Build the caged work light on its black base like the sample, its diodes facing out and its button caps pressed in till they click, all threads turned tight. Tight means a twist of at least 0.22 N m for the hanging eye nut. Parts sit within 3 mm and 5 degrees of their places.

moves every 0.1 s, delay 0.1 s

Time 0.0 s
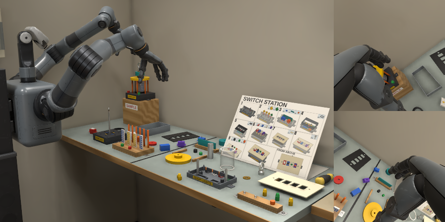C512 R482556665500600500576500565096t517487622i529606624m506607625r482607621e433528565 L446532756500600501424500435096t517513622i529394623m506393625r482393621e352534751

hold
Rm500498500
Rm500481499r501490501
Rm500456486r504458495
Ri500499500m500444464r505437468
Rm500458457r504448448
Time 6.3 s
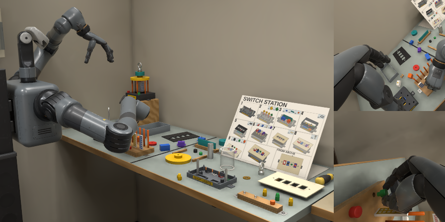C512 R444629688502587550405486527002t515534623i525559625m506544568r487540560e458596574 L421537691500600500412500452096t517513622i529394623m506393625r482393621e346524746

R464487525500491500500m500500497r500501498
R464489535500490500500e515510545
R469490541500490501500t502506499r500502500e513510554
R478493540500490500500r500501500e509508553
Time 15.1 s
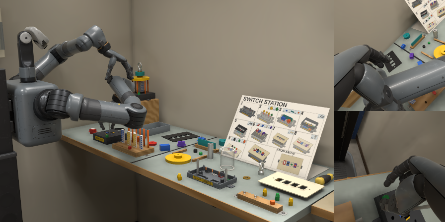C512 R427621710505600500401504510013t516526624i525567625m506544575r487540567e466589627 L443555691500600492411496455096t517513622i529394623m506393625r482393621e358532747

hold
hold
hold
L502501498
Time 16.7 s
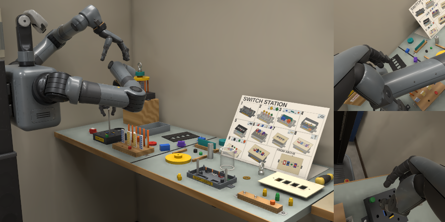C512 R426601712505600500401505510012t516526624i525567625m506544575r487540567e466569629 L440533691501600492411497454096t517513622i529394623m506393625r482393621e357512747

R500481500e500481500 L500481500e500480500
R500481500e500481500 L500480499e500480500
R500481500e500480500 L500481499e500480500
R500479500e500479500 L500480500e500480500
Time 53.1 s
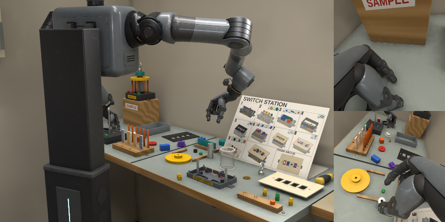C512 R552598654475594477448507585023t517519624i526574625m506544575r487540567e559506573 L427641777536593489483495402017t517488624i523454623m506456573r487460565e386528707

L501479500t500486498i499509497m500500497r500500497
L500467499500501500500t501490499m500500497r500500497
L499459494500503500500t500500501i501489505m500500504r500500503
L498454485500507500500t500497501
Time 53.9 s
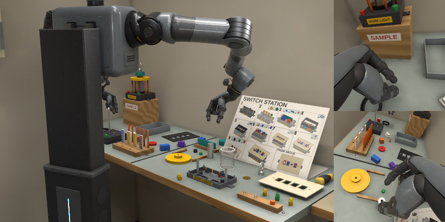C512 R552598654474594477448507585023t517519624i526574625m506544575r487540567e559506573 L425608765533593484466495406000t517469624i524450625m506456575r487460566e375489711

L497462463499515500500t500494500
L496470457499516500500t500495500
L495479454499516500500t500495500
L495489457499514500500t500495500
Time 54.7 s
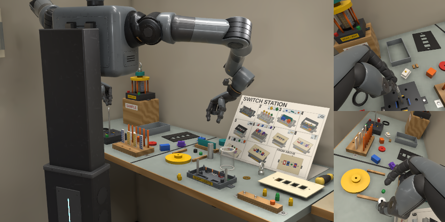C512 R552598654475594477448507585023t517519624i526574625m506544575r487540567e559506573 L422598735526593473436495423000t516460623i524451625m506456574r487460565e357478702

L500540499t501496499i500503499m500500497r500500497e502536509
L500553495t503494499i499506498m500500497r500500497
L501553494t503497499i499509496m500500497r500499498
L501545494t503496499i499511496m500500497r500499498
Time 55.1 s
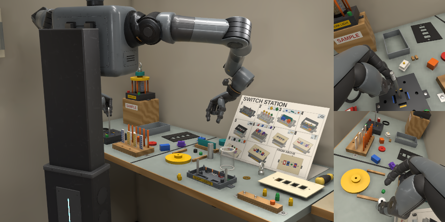C512 R552598654475594477448507585023t517519624i526574625m506544575r487540567e559506573 L422616737525593472436494424000t514454622i524451625m506456570r487460561e358495705

L500537493t503496499i499511496m500500497r500499498
L499527493t504496499i499512495m500500497r500499498
L499519494500499500500t505495498i499513494r500499498
L498512494t506493498i499514494m500500498r500499498
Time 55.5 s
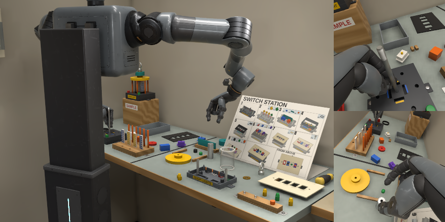C512 R552598654475594477448507585023t517519624i526574625m506544575r487540567e559505573 L423628736525593473436495423000t512453621i524452624m506456567r487458559e359506706

Lm500499498r500499498
R500500500 Lm500499498
R499499499 L497503494i499513494m500499498
Lt506492498r500500499
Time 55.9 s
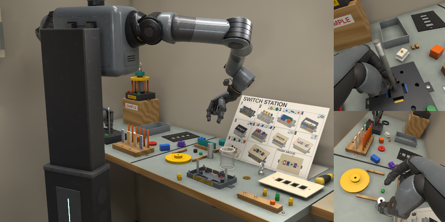C512 R552598654474594477448507585023t517519624i526574625m506544575r487540567e559506573 L423629736525593473436495423000t512453621i524452624m506455565r486457557e359507706

L497502495
L498499502
L497497509
L496494516501501500500
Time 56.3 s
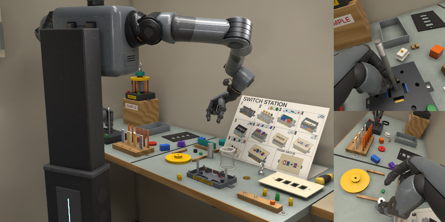C512 R552598654474594477448507585023t517519624i526574625m506544575r487540567e559506573 L422628738525593472436494423000t512453622i523453624m506455564r486457557e358507705

L495493521502502501500
L489494531503504503500t504505501i500499500m500501501r500501502
L484494541505506505500t504530504i503472504m500501504r500501505
L478494546507507506500t503539503i504457502m500500506r500503507e494521492
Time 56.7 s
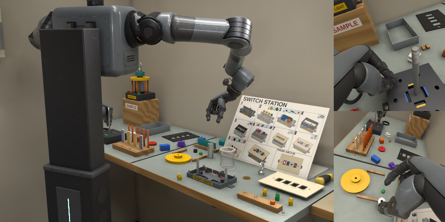C512 R552598654475594477448507585023t517519624i526574625m506544575r487540567e559506573 L417626751519595475432495427000t514461623i524448625m506455565r487458559e351515700

L481493546507507505500t503542500m500502508r500502507e505517499
L484494540506506504500i502475498m500501507r500501505e509515501
L486496533505505503500i501489498r500500503e511512502
L490497523504504503500
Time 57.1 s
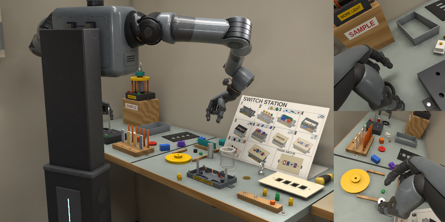C512 R552598654475594477448507585023t517519624i526574625m506544575r487540567e559506573 L409623769511598482425496434053t517501624i528407626m506457574r487460566e355521700

R500500499 L494498515503502502500
L497499508
L499499502
hold
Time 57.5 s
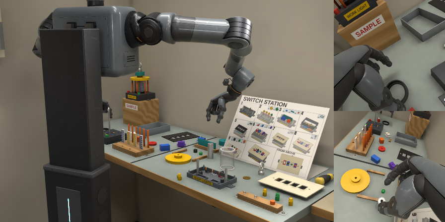C512 R552598654475594477448507585023t517519624i526574625m506544575r487540567e559506573 L408623773509598484424496435055t517503623i528405625m506457574r487460566e357523700

hold
hold
L500500500500501500500e498507496
Le495514491
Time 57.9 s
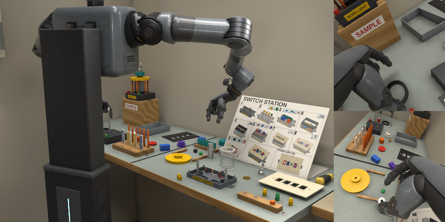C512 R552598654474594477448507585023t517519624i526574625m506544575r487540567e559506573 L408623773508598485423496436055t517503623i528405625m506457574r487460566e356524700

Le494517489
L499500500e495517489
Le497517489
L500500500500499500500e498518489
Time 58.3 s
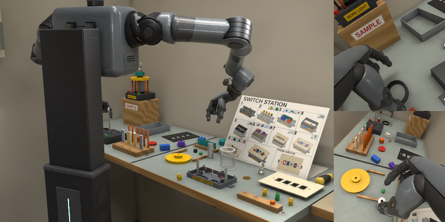C512 R552598654475594477448507585023t517519624i526574625m506544575r487540567e559506573 L408623773508598484423496436055t517503623i528405625m506457574r487460566e354531695

Le500519488
Le502520488
L499500500e503518489
L498501500e502511494
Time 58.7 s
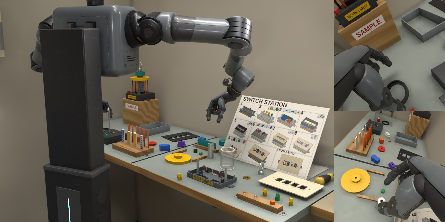C512 R552598654474594477448507585023t517519624i526574625m506544575r487540567e559506573 L408623773509598484424496436055t517503623i528405625m506457574r487460566e355539690

hold
L500500500
hold
hold
L500500500500496499500
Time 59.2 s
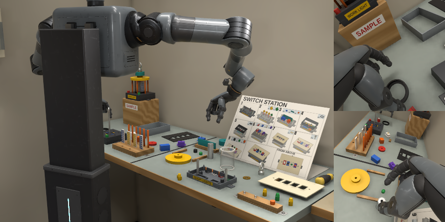C512 R552598654475594477448507585023t517519624i526574625m506544575r487540567e559506573 L408623773508598484424496436055t517503623i528405625m506457574r487460566e355540690

R500500500 L498501501499490499500
L496503501497483498500
L495504502497477497500
L495504502497472496500
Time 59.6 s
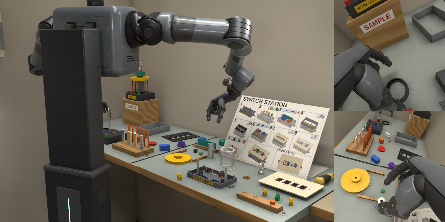C512 R552598654474594477448507585023t517519624i526574625m506544575r487540567e559506573 L407624774515598484441496419055t517503623i528405625m506457574r487460566e352541687

L494505502497469495500
L494505502498468495500
L494505502498469495500
L495505502499471494500
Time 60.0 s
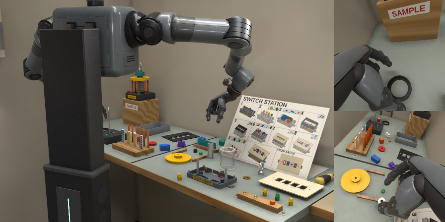C512 R552598654475594477448507585023t517519624i526574625m506544575r487540567e559506573 L405626775529595491484495401055t517503623i528405625m506457574r487460566e350547679

L496505501500474495500
L496504500500479497500
L496503500500484497500
L497503501500489498500
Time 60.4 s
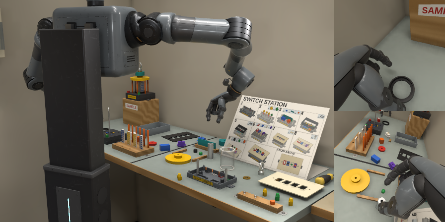C512 R552598654474594477448507585023t517519624i526574625m506544575r487540567e559506573 L403627775537593501516495401055t517503623i528405625m506457574r487460566e354556671

L498503500500493499500
L499500500501496500500
L500500500
L500500500500500500500
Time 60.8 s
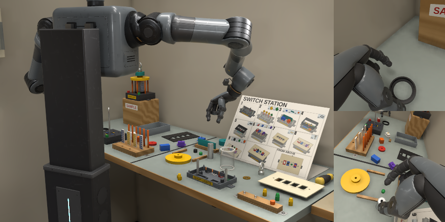C512 R552598654475594477448507585023t517519624i526574625m506544575r487540567e559506573 L403628776537593504523495403055t517503623i528405625m506457574r487460566e355558669

L500500500
hold
L500501500
L502507500
L504513501
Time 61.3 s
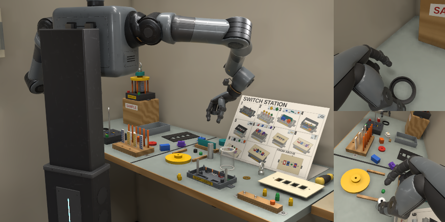C512 R552598654475594477448507585023t517519624i526574625m506544575r487540567e559506573 L403629776537593504522495403055t517503623i528405625m506457574r487460566e356558670

L506519501
L507523501
L505521501
L503515501500500500500
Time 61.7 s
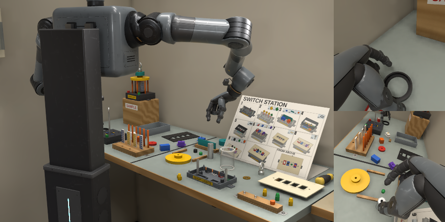C512 R552598654475594477448507585023t517519624i526574625m506544575r487540567e559506573 L406638776537593504522495403055t517503623i528405625m506457574r487460566e363561671

L501512499
L500509499
hold
L500502500
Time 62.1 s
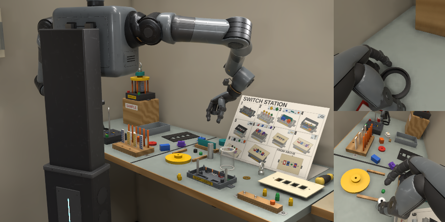C512 R552598654475594477448507585023t517519624i526574625m506544575r487540567e559506573 L406642776537593504522495403056t517503623i528405625m506457574r487460566e365561672

hold
Lt500496500i500503500
Lt500494500i499506500
hold
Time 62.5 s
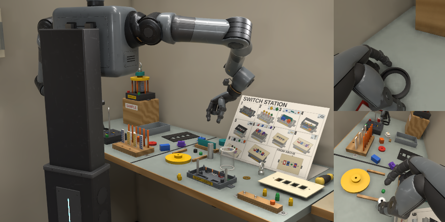C512 R552598654475594477448507585023t517519624i526574625m506544575r487540567e559506573 L406642776537593504522496403052t517499624i528406625m506457574r487460566e366561672

Lt500495500i499507500
Lt500495500i499507500
Lt500495500i499507500
Lt500495500i499507500
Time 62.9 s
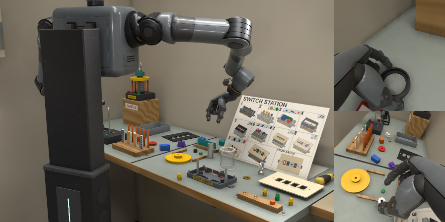C512 R552598654474594477448507585023t517519624i526574625m506544575r487540567e559506573 L406642777537593504522496403043t517494623i527412624m506457574r487460566e366561672

Lt500496500i499507500
Lt500498500i500504500
Lt500493500i499508500m500500499r500499499
Lt501488500i499513500m500500497r500500497
Lt501486500i499515500
L499500499m500500497r500500497
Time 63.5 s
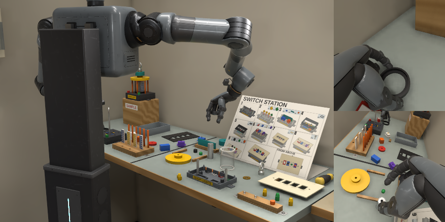C512 R552598654474594477448507585023t517519624i526574625m506544575r487540567e559506573 L406641776537593504522496403040t517492624i527414625m506457572r487460564e366561672

L499491499i499515499m500500497r500500497
L499479500m500500497r500500497
L500465499t502486499i499514499m500500497r500500497
L502457494
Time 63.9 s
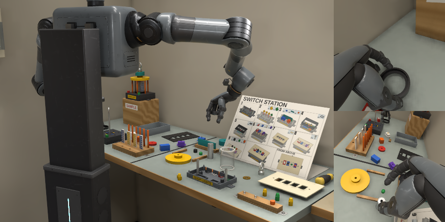C512 R552598654474594477448507585023t517519624i526574625m506544575r487540567e559506573 L406633776537593504522495403040t516492624i527415625m506456569r487460560e360560670

L506454484m500500497r500499497e473492488
L509453476e473492484
L510454472e476493483
L510455471m500499498r500499499e480494484
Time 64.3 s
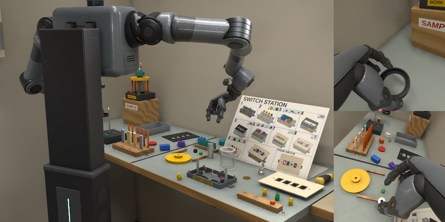C512 R552598654474594477448507585023t517519624i526574625m506544575r487540567e559506573 L409613766537593504522495403040t516492624i527415625m506456566r487459558e349557663

L512458468e483495484
L513462465e486496484
L515472459e489499480
L517481455500500500500e492502478
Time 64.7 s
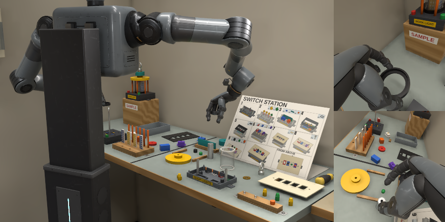C512 R552598654474594477448507585023t517519624i526574625m506544575r487540567e559506573 L415597751537593504522495403040t516492624i527415625m506455564r487458557e343556655

L516490457
L513499464
L509509475
L506518486
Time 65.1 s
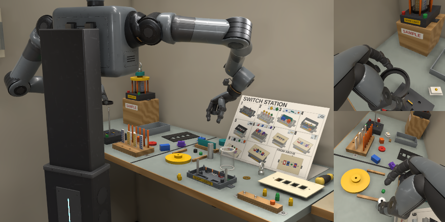C512 R552598654474594477448507585023t517519624i526574625m506544575r487540567e559506573 L421596735537593504523495403040t516492624i527415625m506455564r487458557e342558646

L502530495
L500540499
L500545500e508506494
L500544499e509506496
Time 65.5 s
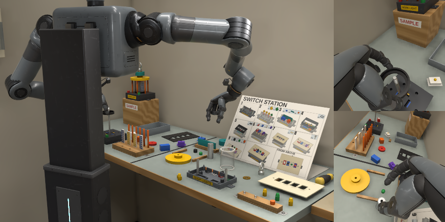C512 R552598654475594477448507585023t517519624i526574625m506544575r487540567e559506573 L422612733537593504522495403040t516492624i527415625m506455564r487458557e345560643

L500541499e510507496
L500537500
L500527500
L500517500
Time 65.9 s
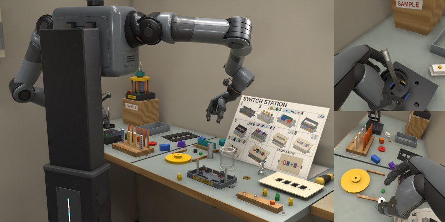C512 R552598654475594477448507585023t517519624i526574625m506544575r487540567e559506573 L422627733537593504522495403040t516492624i527415625m506455564r487458557e349563641

L499508500
hold
hold
Lt503486499m500500499r500499499
L500500500
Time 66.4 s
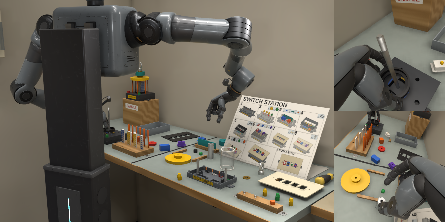C512 R552598654475594477448507585023t517519624i526574625m506544575r487540567e559506573 L422629733537593504522495403040t516492624i527415625m506455564r487458557e350564641

L503503498
L506507497
L504508498
L501508499
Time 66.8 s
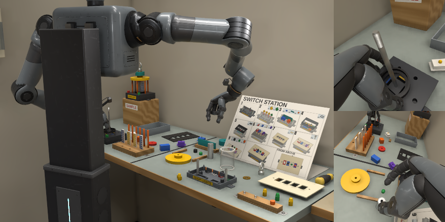C512 R552598654475594477448507585023t517519624i526574625m506544575r487540567e559506573 L423631733537593504522495403041t517492623i527415625m506455563r486457556e352565641

hold
hold
hold
hold
R500507502
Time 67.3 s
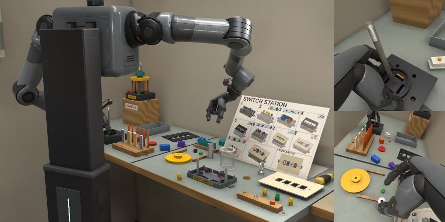C512 R552598654475594477448507585023t517519624i526574625m506544575r487540567e559506573 L423633733537593504522495403041t517492623i527415625m506455563r486457556e352565640

R499516504 L499500499t502490500i499510500
R498525505 Lt501497500i500503500
R499531506 L499499500t500501500i500499500
R499530505 L499491501t500501500i500499500
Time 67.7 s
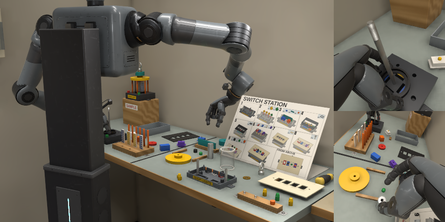C512 R551606655474594477448507585023t517519624i526574625m506544575r487540567e559515576 L423633732537593504522495403042t517493623i527414625m506455563r486457556e352565640

R499525503 L499480502500500501500t500502500i500498500
R499517502 L495467505500500503500t500502500i500498500e487492508
R499511501 L490458509500500504500t500506500i501495500m500500502r500501502e483488513
R500505500 L488454511499500505500i501495500m500500506r500501505
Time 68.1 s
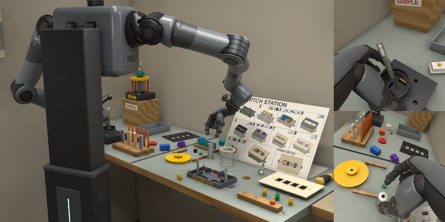C512 R551616657474594477448507585023t517519624i526574625m506544575r487540567e558521579 L421622734535594504523496403045t517495623i527412625m506455563r486457556e347562643

L487453511499500506500r500501505
L487452511499500506500m500500506r500501505
R500500500 L488452511499500506500m500500505r500501505e489487519
L489452511499500506500m500501505r500501505e491487521
